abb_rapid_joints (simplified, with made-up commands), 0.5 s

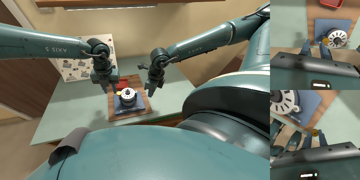R joints -50 116 37 135 -90 67 -148, 319 -266 117, 2 0 -100, 51 -86 1, 23. L joints 113 -3 -116 86 -63 67 -130, 412 -73 153, 0 1 -100, -47 -88 -1, 34. Torso joints 402. Base. Head -29 50. Camera 96 -38 505, 56 -32 -76, -49 -87 0
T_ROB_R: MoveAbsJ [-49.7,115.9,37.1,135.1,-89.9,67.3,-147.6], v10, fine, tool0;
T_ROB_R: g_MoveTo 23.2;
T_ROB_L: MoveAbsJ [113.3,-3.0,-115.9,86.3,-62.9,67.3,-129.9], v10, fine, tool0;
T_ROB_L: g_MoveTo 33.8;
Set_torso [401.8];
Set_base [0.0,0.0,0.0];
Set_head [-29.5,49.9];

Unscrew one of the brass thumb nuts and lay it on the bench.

T_ROB_R: MoveAbsJ [-54.4,114.5,19.8,134.2,-107.9,54.1,-141.6], v200, fine, tool0;
T_ROB_R: g_MoveTo 15.4;
T_ROB_L: MoveAbsJ [112.4,-9.0,-114.4,81.6,-62.3,68.1,-129.0], v80, fine, tool0;
Set_head [-29.4,49.8];
